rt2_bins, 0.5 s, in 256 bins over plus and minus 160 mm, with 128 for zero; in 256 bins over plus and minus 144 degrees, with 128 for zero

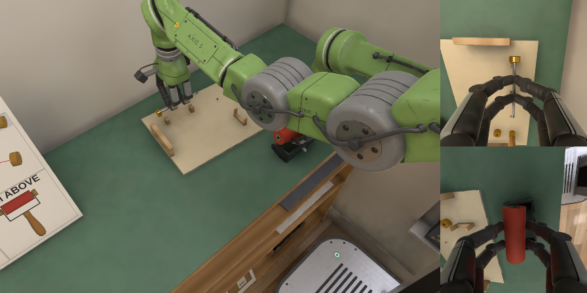R 397 38 59, 16 9 -98, -97 17 -14, 31, tips 18 -21 145, 18 26 146, -18 26 146, -18 -21 145. L 657 208 72, 0 0 -100, 99 -12 0, 0, tips 19 5 145, 18 -5 144, -18 -4 144, -18 6 144. Base. Camera 118 552 712, 44 -41 -80, -67 -74 1

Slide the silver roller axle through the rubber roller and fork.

0 128 128 131 128 129 128 223 128 128 128 128 128 128 128 128 128 128 128 128 128 128 128 128 128 128 255 128 128 128 128 128 128 128 128 128 128 128 128 128 128 128
